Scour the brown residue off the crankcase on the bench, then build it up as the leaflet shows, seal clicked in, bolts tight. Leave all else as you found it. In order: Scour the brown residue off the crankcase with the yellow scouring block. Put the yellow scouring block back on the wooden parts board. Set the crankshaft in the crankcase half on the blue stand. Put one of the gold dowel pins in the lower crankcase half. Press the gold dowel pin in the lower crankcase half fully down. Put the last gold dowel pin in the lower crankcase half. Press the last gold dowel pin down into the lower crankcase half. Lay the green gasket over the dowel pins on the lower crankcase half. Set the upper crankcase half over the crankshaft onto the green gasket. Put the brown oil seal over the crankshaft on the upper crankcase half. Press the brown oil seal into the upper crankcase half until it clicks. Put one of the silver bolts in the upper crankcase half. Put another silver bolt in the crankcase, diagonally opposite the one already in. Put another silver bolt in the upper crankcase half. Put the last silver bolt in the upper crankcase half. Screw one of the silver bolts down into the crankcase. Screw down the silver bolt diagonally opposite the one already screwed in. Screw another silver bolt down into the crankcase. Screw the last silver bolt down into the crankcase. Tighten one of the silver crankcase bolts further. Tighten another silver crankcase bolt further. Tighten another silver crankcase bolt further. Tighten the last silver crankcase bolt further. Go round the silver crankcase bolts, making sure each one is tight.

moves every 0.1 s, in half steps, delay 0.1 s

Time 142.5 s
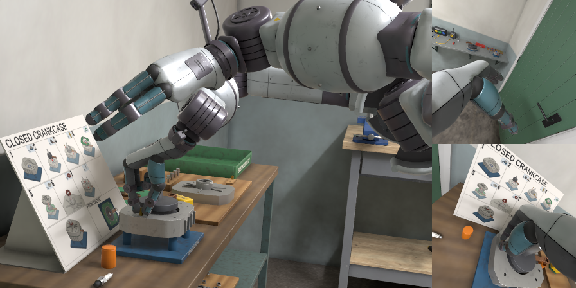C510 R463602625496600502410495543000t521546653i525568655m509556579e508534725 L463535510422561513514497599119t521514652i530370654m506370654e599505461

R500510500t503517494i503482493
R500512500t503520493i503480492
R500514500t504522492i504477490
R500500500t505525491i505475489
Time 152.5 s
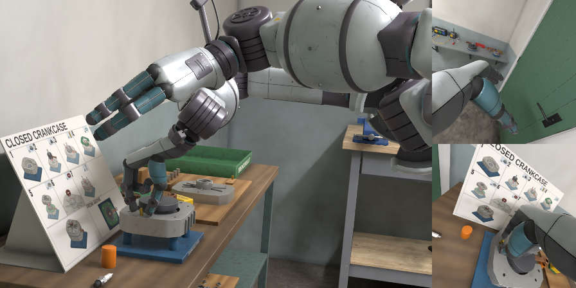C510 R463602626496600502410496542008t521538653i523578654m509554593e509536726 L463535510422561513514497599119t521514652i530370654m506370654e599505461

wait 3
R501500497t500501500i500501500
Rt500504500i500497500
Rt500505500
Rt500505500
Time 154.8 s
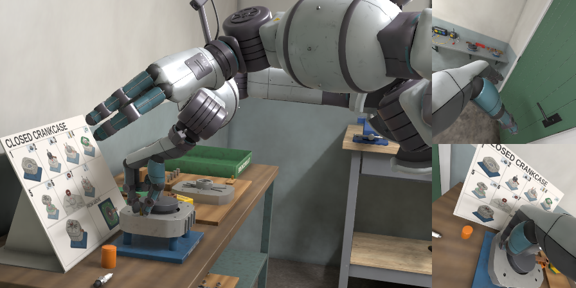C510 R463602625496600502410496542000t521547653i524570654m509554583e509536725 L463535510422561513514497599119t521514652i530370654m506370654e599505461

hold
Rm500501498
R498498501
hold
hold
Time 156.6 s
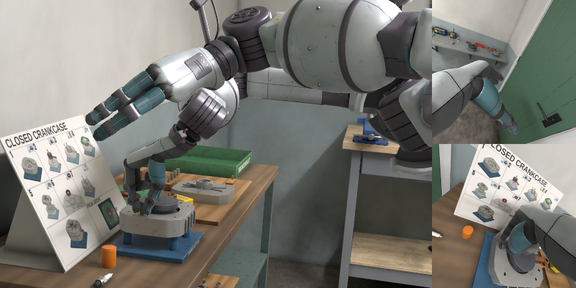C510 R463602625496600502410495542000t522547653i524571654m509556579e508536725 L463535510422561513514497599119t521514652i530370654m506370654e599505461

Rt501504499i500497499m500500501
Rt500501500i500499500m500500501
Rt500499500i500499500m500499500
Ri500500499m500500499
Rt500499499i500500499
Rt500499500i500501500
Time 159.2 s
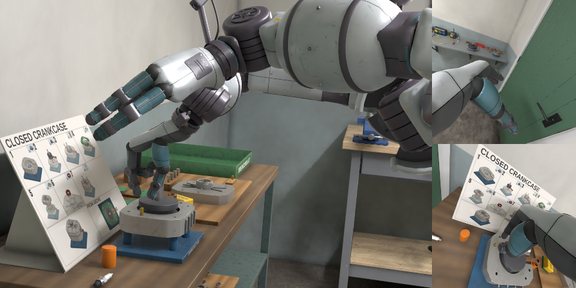C510 R464592626496600502410495542004t521541653i524576655m508554593e509531727 L463535510422561513514497599119t521514652i530370654m506370654e599504461

hold
hold
R498500501
hold
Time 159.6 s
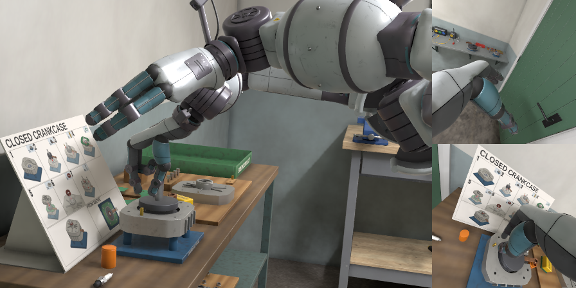C510 R464592626496600502410495542004t521541653i524576655m508554593e509530727 L463535510422561513514497599119t521514652i530370654m506370654e599505461

Rt518506500i499509501m500501503
Rt547526490i500550497m498515539
Rt560547472i505581481m497568562
Rt545563453i513584466m495622535
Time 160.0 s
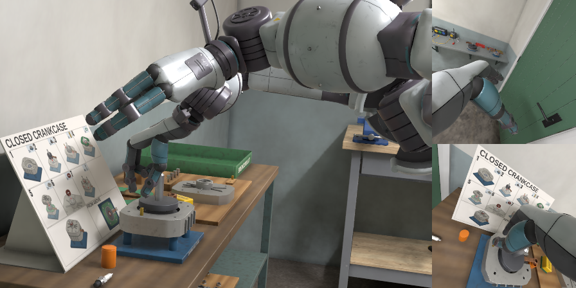C510 R464591627496600502410495542007t554554650i523605656m507558617e509530727 L463535510422561513514497599119t521514652i530370654m506370654e599505461

Rt506566446i511553468m500619493
Rt491543464i509523480
Rt492517484i504503497m502514490
Rt501497502i499491509m500491508
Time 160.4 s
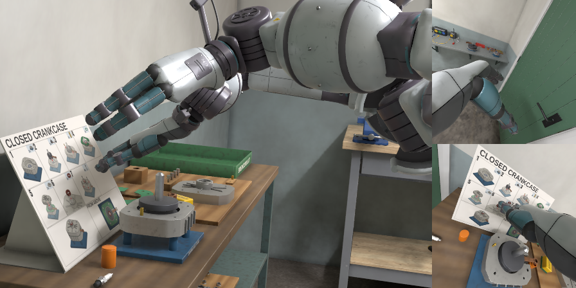C510 R464591627496600502410495542035t579624593i536675622m506686630e509530727 L463535510422561513514497599119t521514652i530370654m506370654e599505461

Rt498481513i490454531m499445526
Rt485466517i488415534m500393502
Rt468453510i493404520m503387457
Rt457448494i499429502m503428444
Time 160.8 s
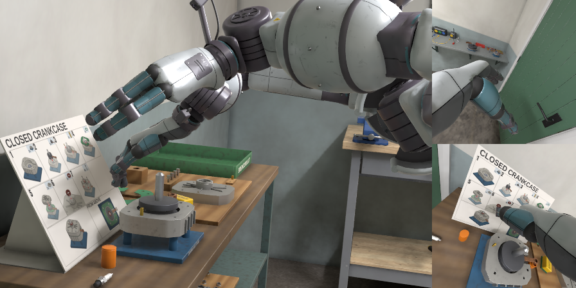C510 R464592627496600502410496542000t569601609i525614657m505599651e509530727 L463535510422561513514497599119t521514652i530370654m506370654e599505461

Rt468462490i501465495
Rt482480495i501487497m501496488
Rt492495497i501495499m501499492
Rt498498498i501495499
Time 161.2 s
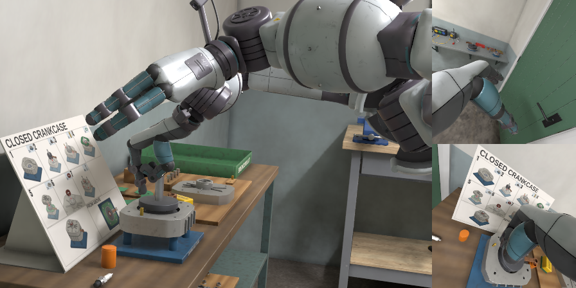C510 R464591627496600502410495542000t532557602i526563655m508554599e509530727 L463535510422561513514497599119t521514652i530370654m506370654e599505461

R502502499501500506500t498498498i500498499
R505504497501500513500i500497499
R509506495502498520500t499500499i500498499
R509506495502498524500i500499500
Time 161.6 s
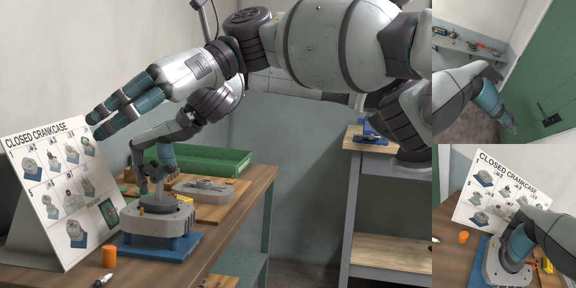C510 R465592626490599502410490542000t530555600i526560654m509554593e509530727 L463535510422561513514497599119t521514652i530370654m506370654e599505461

R509506495503500526500
R509508495503500526500e495498487
R506508494501500522500e495498487
R503508498501500518500e496500489
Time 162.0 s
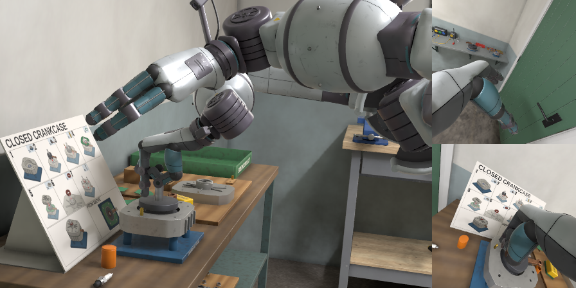C510 R466593625473596504413473541000t530555600i526560654m509554593e509530725 L463535510422561513514497599119t521514652i530370654m506370654e599505461

R503512498501500511500i500499500
R502512499501500506500
R502518499
R502520499
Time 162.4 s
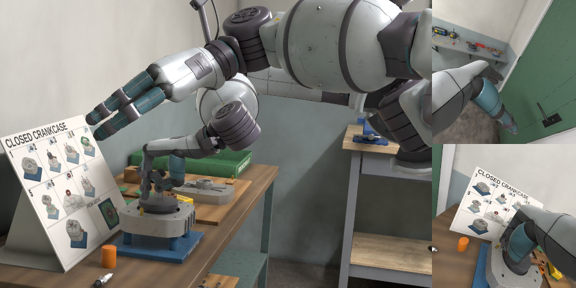C510 R466595625466594505415467541000t530555600i526560654m509554593e508531724 L463535510422561513514497599119t521514652i530370654m506370654e599505461

hold
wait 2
R500500500
hold
R496502500
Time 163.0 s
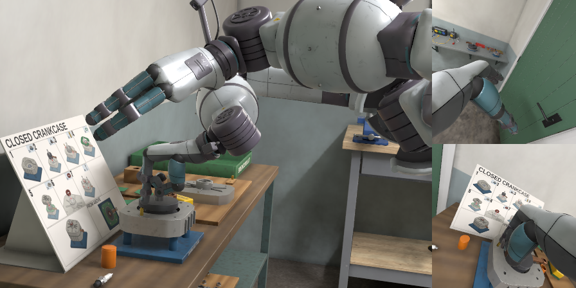C510 R466597625466594505415467541000t530554600i526560654m509554593e508533723 L463535510422561513514497599119t521514652i530370654m506370654e599505461

R492504502
R492504502
hold
R498500501
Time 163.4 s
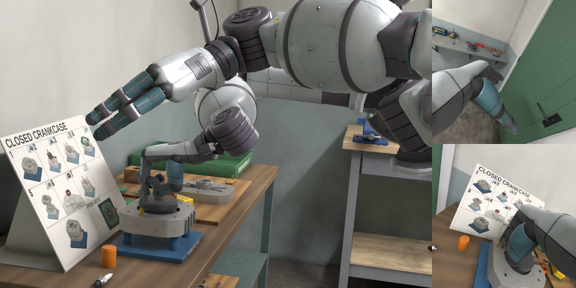C510 R465598625466594505415467541000t530554600i526560654m509554593e508533723 L463535510422561513514497599119t521514652i530370654m506370654e599505461

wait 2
R500502500
R500504500
R500506500
R500506500
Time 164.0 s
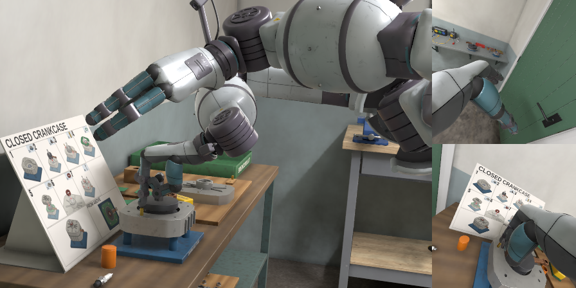C510 R465598625466594505415467541000t530554600i526560654m509554593e508533724 L463535510422561513514497599119t521514652i530370654m506370654e599505461

R500508500
R500508500
R500508500e500500496
R500508500e499496494
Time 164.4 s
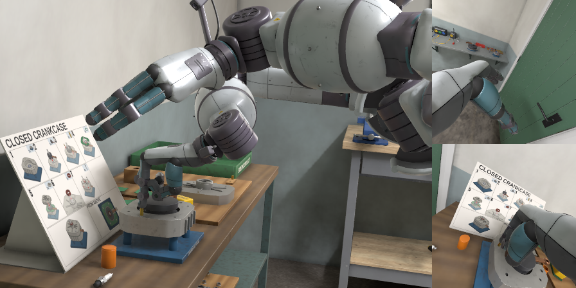C510 R465600625466594505415467541000t530554600i526560654m509554593e508534723 L463535510422561513514497599119t521514652i530370654m506370654e599505461

R500508500
R500510500
R500512500
R500514500
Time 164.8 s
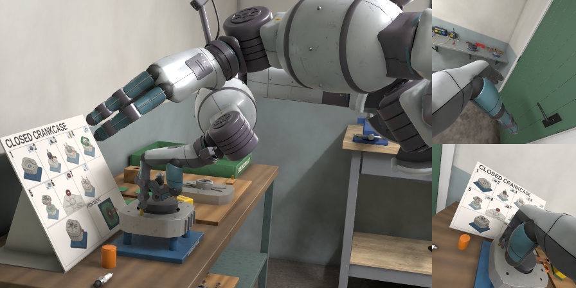C510 R465600625465594505415467541000t530554600i526560654m509554593e508534723 L463535510422561513514497599119t521514652i530370654m506370654e599505461

R500516500
R498518501
R497518502
hold
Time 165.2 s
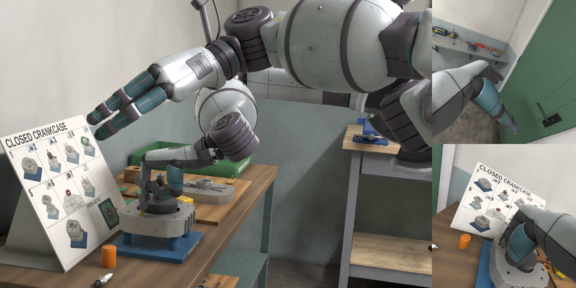C510 R465601625465594504415466541000t530554600i526559653m509554593e508534723 L463535510422561513514497599119t521514652i530370654m506370654e599505461

R497502502
hold
Ri500502500
hold
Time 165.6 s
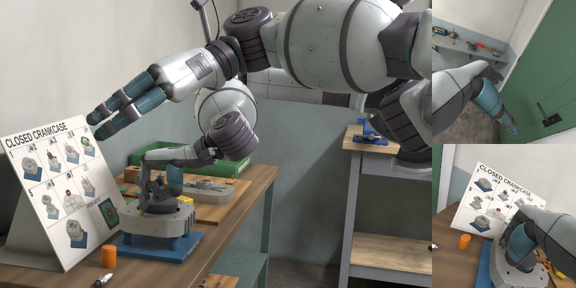C510 R465600625466594504415467541000t530554600i526559653m509554593e508534723 L463535510422561513514497599119t521514652i530370654m506370654e599505461

hold
Ri499503501
R497506504
R497508504
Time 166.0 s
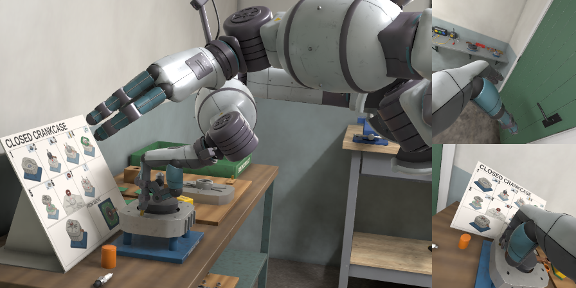C510 R465600625466594505415467541000t530554600i526559653m509554593e508534723 L463535510422561513514497599119t521514652i530370654m506370654e599505461

R497512504
R497516504
R497520504i499503501
R497524504
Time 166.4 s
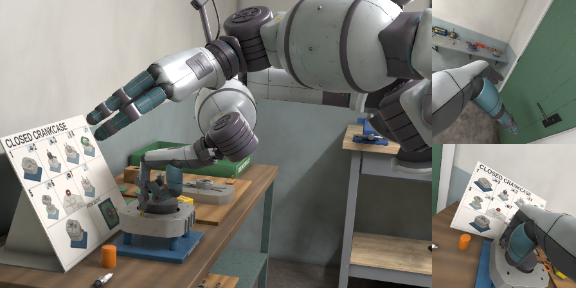C510 R465601625465594504415467541000t530554600i526559653m509554593e508535723 L463535510422561513514497599119t521514652i530370654m506370654e599505461

R497526504
R496528505
R496532505503502496500i499503501
R496536505
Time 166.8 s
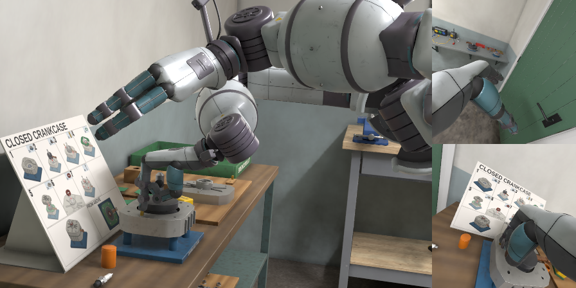C510 R465601625464593504415466541000t530554600i526559654m509554593e508536723 L463535510421561513514497599119t521514652i530370654m506370654e599505461

R496536505
R496502500500500500500
R497502502501500497500
hold
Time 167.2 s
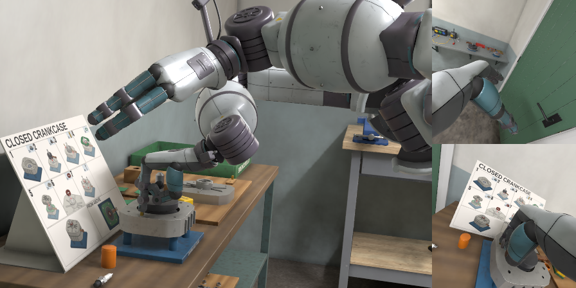C510 R465601625465593505416466542000t530555600i526561654m509554593e508536723 L463535510422561513514497599119t521514652i530370654m506370654e599505461

Ri500501500
hold
Ri500501500
R498502501i499504501
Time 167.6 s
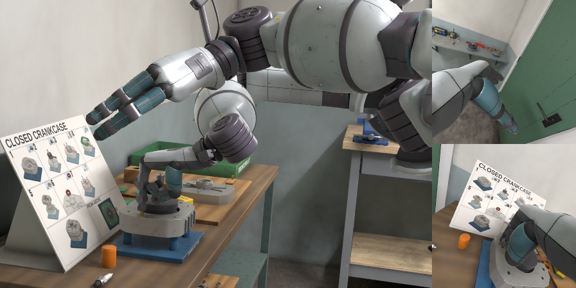C510 R465601625465594505416467542000t530555600i526561654m509554593e508537723 L463535510422561513514497599119t521514652i530370654m506370654e599505461

R498494501i499505502
R501484502
R501476502501500497500e501478502
R500474500500500496500i501494498
